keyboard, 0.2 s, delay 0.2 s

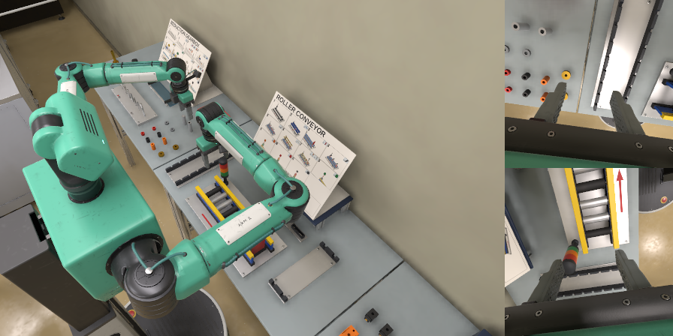R -143 955 836, -1 100 1, -81 0 -59, 70. L -292 988 1127, 1 100 0, 59 0 -81, 60. Base. Camera 1217, -1 77 64, 100 1 0

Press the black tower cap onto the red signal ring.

-
